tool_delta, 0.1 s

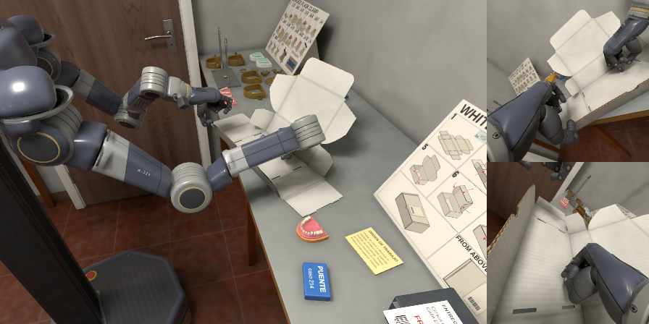R 106 582 757, 1 98 19, -16 -19 97, 0, tips 21 44 80, 18 45 124, 6 44 74, -10 40 66, -22 39 60. L -91 502 853, 28 95 16, -82 32 -48, 24, tips 17 -19 106, 16 -74 107, 6 -43 75, -10 -40 66, -22 -39 59. Base. Camera 598, -2 62 78, 100 3 0

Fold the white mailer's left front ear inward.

R504492518503502500500t500500501i502490495m500500500r500500500l501499501 L470506527498500504499t500500500i500500500m500500500r500500500l500500499
